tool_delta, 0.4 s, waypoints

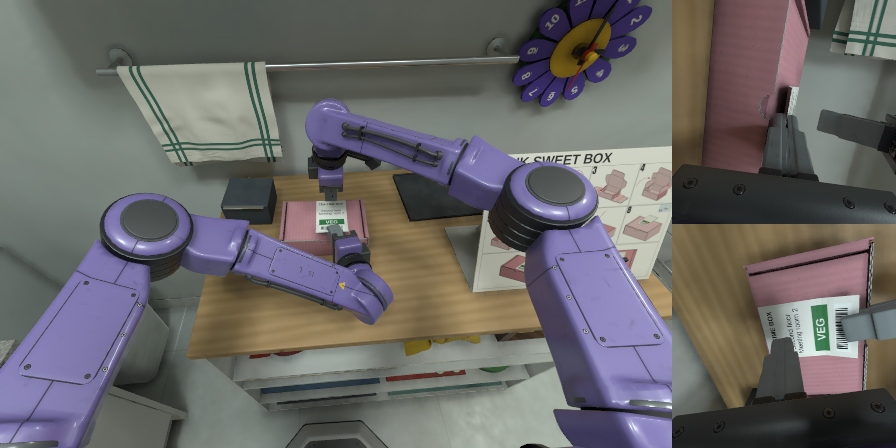R -12 471 491, 0 99 17, 4 17 -98, 0. L -4 515 417, -27 28 92, -1 -96 28, 0. Base. Camera 1441, 0 76 65, 100 0 0

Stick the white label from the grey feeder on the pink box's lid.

R499513546500500500501 L500499500500500500499 B500500500
